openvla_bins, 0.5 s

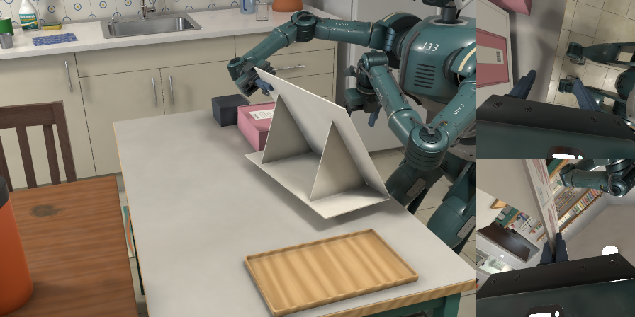R 92 -204 1472, 43 35 -83, 76 -64 12, 3. L 350 -100 1534, -4 72 69, 96 -16 22, 75. Base. Camera 1515, -4 -90 -43

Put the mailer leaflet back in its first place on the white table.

129 147 137 130 128 129 2 128 128 128 128 128 128 174 128 128 128
